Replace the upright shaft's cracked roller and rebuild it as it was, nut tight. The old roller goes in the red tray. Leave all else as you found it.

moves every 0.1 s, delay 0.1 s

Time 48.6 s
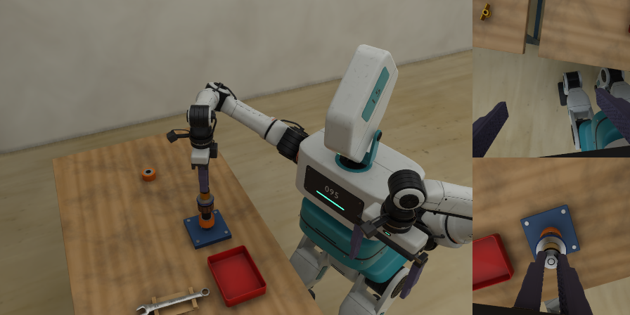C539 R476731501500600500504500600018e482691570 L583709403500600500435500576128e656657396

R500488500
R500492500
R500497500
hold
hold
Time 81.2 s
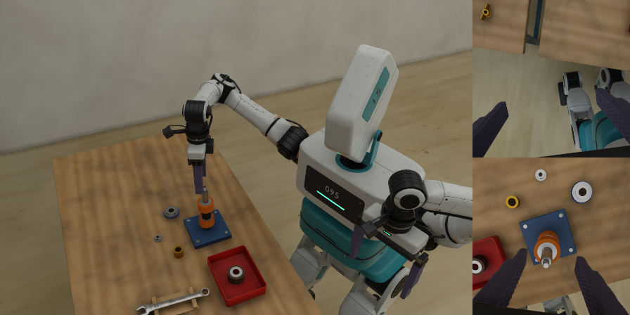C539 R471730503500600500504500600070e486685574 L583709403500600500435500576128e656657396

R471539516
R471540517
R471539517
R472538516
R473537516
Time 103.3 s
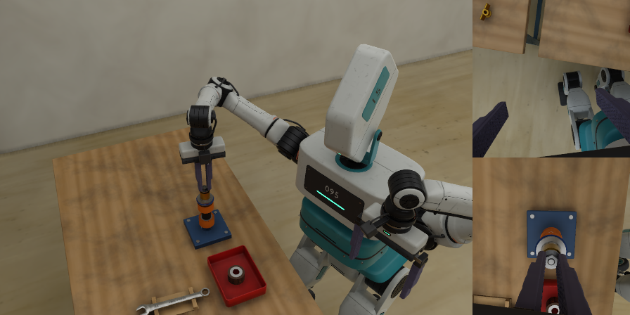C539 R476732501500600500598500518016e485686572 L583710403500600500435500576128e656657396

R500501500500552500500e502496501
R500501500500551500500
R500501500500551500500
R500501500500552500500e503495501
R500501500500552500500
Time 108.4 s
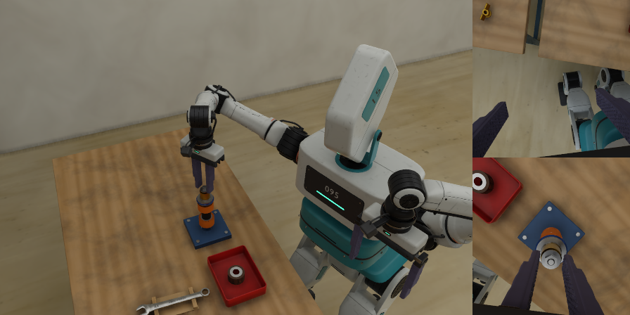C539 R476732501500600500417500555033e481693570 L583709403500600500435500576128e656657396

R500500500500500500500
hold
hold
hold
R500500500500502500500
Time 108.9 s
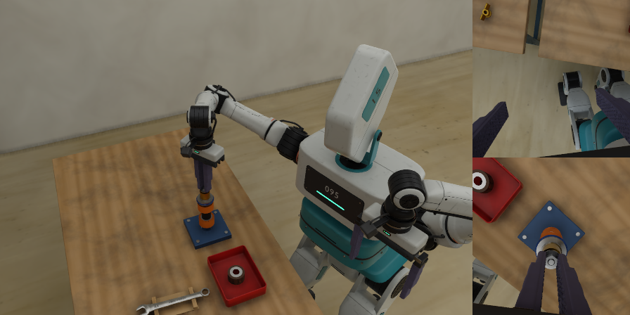C539 R476732501500600500417500555016e481693570 L583709403500600500435500576128e656657396

R500500500500512500500
R500500500500525500500
R500500500500538500500e502496502
R500500500500547500500
R500500500500551500500
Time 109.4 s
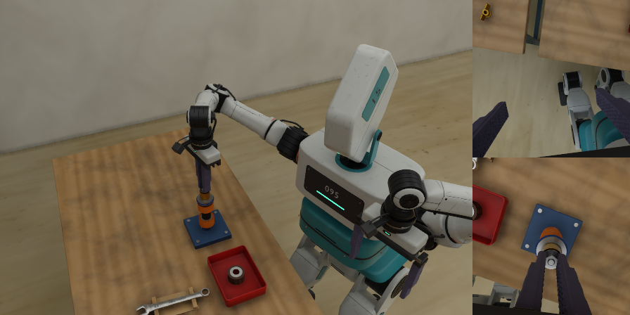C539 R476732501500600500449500586016e482692570 L583709403500600500435500576128e656656396

R500500500500552500500e502496501
R500500500500552500500
R500500500500552500500
R500500500500553500500
R500500500500553500500e503495502
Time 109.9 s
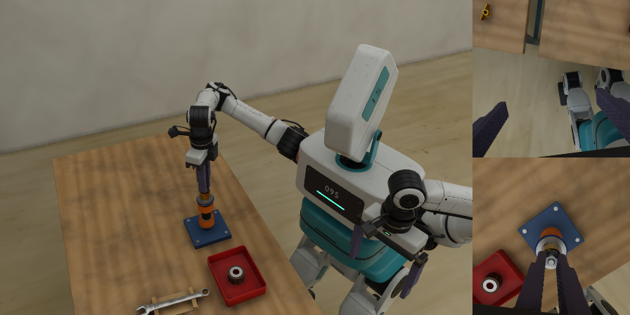C539 R476732501500600500545500589016e482691571 L583709403500600500435500576128e656656396

R500500500500552500500
R500500500500552500500
R500500500500552500500
R500500500500552500500e502496500
R500500500500552500500
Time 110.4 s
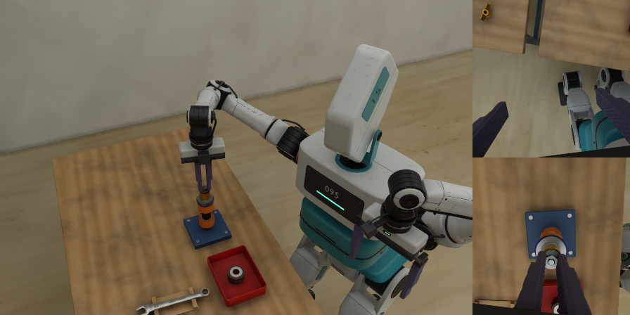C539 R476732501500600500599500511016e483689572 L583709403500600500435500576128e656657396

R500500500500552500500
R500500500500552500500e502495500
R499500500500552500500
R499500500500552500500
R499500500500553500500
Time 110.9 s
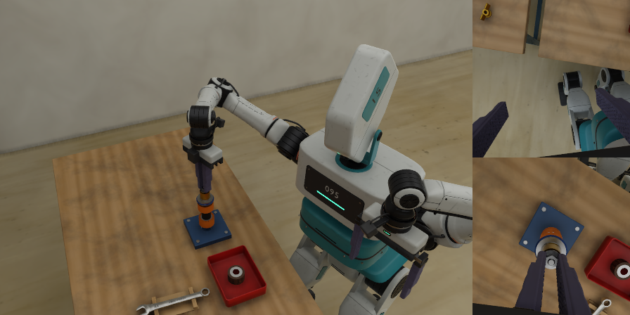C539 R476732501500600500570500429016e484687572 L583709403500600500435500576128e656656396

R499500500500553500500e503494500
R499500500500552500500
R499500500500552500500
R499500500500552500500
R499500500500552500500e503494501
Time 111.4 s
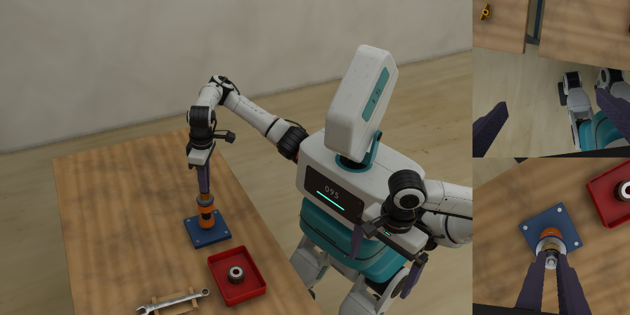C539 R476732501500600500468500405016e485686572 L583709403500600500435500576128e656657396

R499500500500551500517
R499500500500542500500
R499500500500531500500
R499500500500517500500
R500500500500506500500
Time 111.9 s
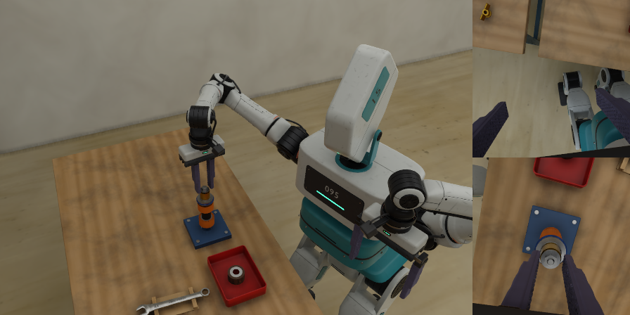C539 R475733501500600500411500454033e486684573 L583709403500600500435500576128e656656396

hold
hold
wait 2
R500500500500487500500
R500500500500474500500e500500500
R500500500500462500500
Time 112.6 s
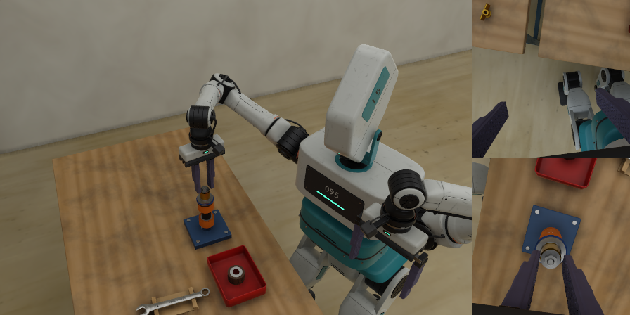C539 R475732501500600500417500444033e486684573 L583709403500600500435500576128e656656396

R500500500500452500500
R500500500500449500500
R500500500500448500500e499502499
R500500501500448500500
R500500500500448500500
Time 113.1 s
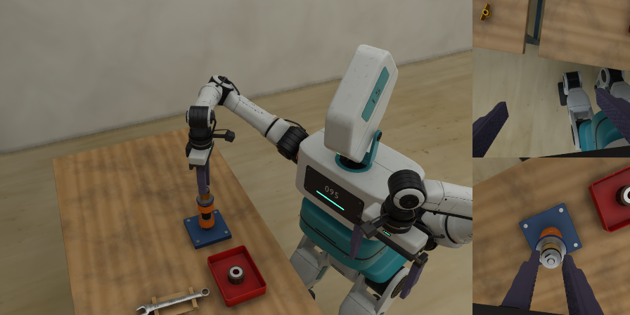C539 R476732501500600500494500400033e485686572 L583710403500600500435500576128e656657396

R500501500500448500500
R500500500500448500500e499501500
R500500500500448500500
R501500500500448500500
R500500500500448500500
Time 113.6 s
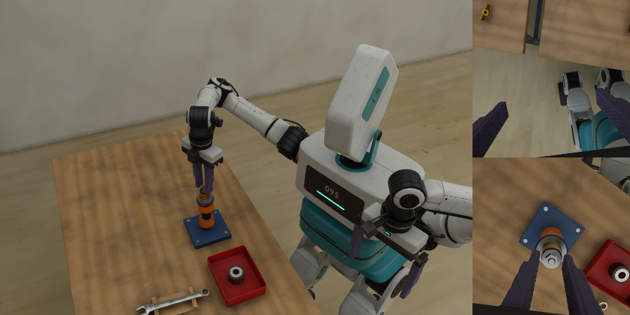C539 R475732501500600500574500433033e484687572 L583709403500600500435500576128e656656396

R500500500500448500500e499502500
R500500500500448500500
R500500500500448500500
R500500500500448499500
R500500500500448499500e500501500
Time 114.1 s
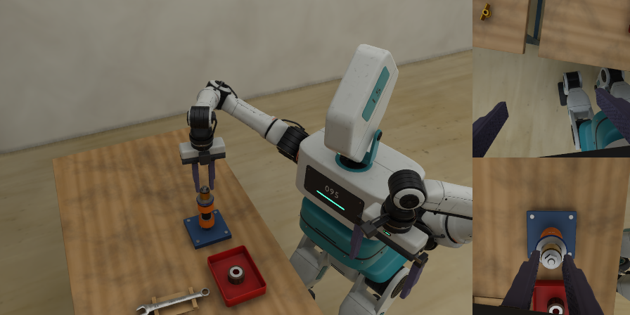C539 R476733501500600500593500536033e483689571 L583709403500600500435500576128e656656396

R500500500500448500500
R500500500500448500500
R500500500500448500500
R499500500500448500500e499501499
R500500500500448500500
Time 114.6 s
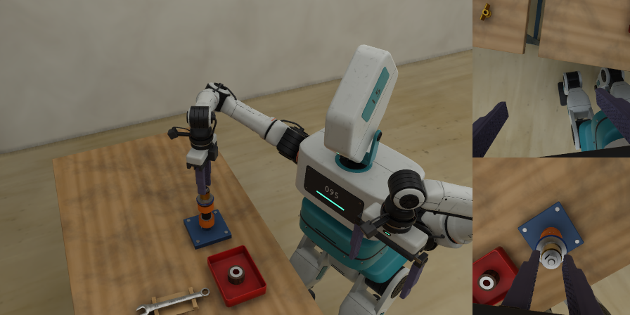C539 R476732501500600500520500598033e482691571 L583709403500600500435500576128e656657396

R500500500500448500500
R500500500500448500500
R500500500500449500500e500501501
R500500500500457500500
R500500500500469500500
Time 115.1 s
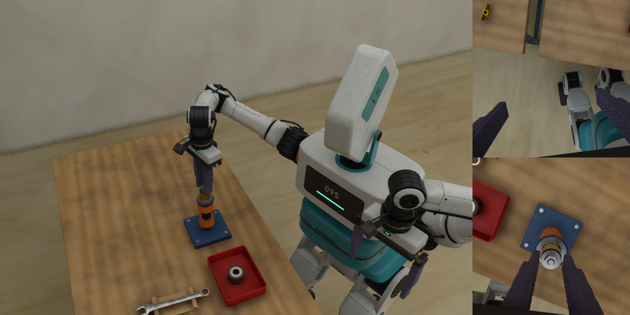C539 R475732501500600500437500577033e482692571 L583709403500600500435500576128e656657396

R500500500500483500500
hold
R500500500
R500500500500500500475
hold
hold
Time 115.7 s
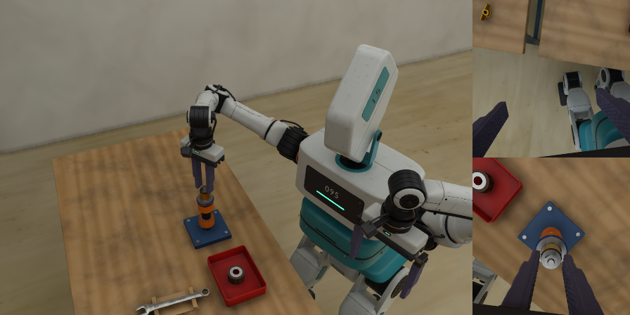C539 R476733501500600500416500555033e482693570 L583709403500600500435500576128e656657396

hold
hold
hold
R500500500500503500500
R500500500500513500500
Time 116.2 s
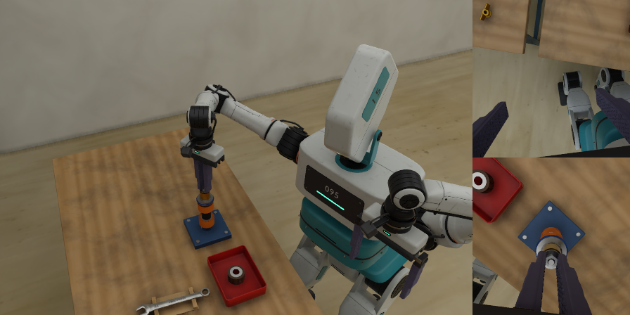C539 R476733501500600500417500555016e482693570 L583709403500600500435500576128e656657396

R500500500500524500500
R500500500500537500500
R500500500500548500500e502495501
R500500500500552500500
R500500500500552500500
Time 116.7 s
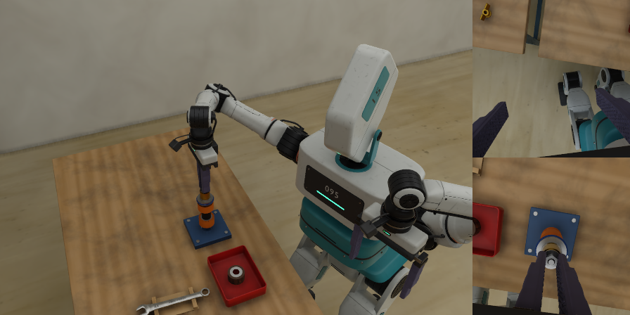C539 R476733501500600500458500591016e482692571 L583709403500600500435500576128e656656396

R500500500500552500500
R500500500500552500500e502495500
R500500500500552500500
R500500500500552500500
R500500500500552500500e502496500
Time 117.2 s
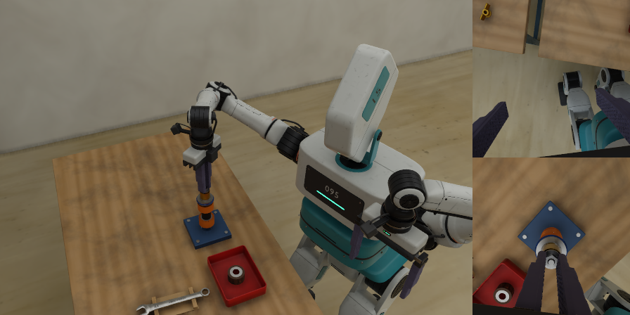C539 R476733501500600500562500579016e483691571 L583709403500600500435500576128e656656396

R500500500500552500500
R500500500500552500500
R500500500500552500500
R500500500500552500500e502495501
R500500500500553500500
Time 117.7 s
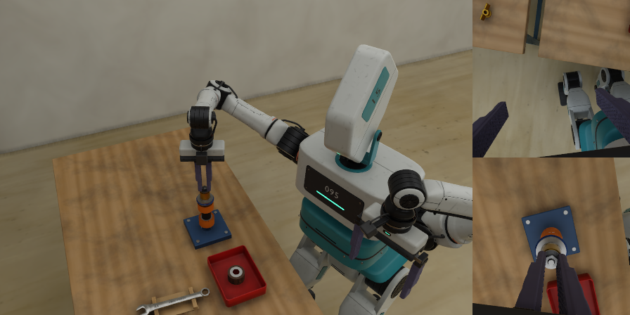C539 R476733501500600500600500491016e483689571 L583709403500600500435500576128e656657396

R500500500500553500500
R500500500500552500500e502497501
R500500500500552500500
R499500500500552500500e503495501
R499500500500552500500
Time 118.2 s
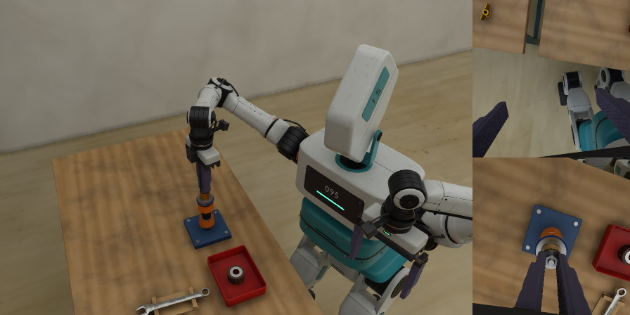C539 R476733501500600500546500411016e484687572 L583710403500600500435500576128e656657396

R499500500500552500500
R499500500500552500500
R499500500500552500500e503495502
R499500500500552500500
R499500500500551500517
